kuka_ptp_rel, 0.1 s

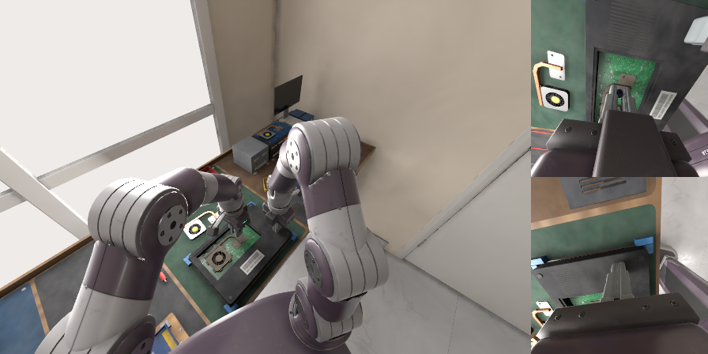R joints 9 7 27 120 0 26 -123, 344 -237 846, 0 0 -100, -92 -40 0, 0. L joints -42 31 11 94 0 43 -24, 382 -100 865, 1 0 -100, -92 -40 -1, 11. Torso joints 606. Base. Camera 16 -38 1484, 64 -30 -71, -43 -91 0

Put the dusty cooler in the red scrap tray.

R: PTP_REL {A1 -3.47, A2 -0.91, A3 -0.60, A4 0.30, A5 0.11, A6 1.34, A7 3.39}
R: GRIP(15.0)
L: PTP_REL {A1 2.20, A2 -2.97, A3 0.80, A4 3.24, A5 0.03, A6 -1.06, A7 -2.22}
L: GRIP(0.0)
